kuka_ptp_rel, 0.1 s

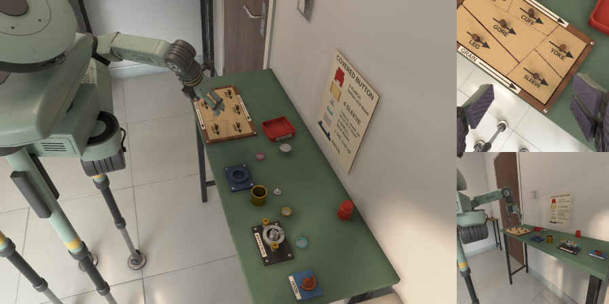R joints -109 108 55 133 77 98 -80, 513 240 997, 26 32 -91, 78 -62 0, 85. Torso joints 582. Base. Camera 591 -670 1740, -1 68 -73, 100 2 1

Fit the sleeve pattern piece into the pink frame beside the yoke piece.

PTP_REL {A1 -0.15, A2 0.00, A3 -0.29, A4 0.03, A5 -0.22, A6 0.13, A7 0.06}
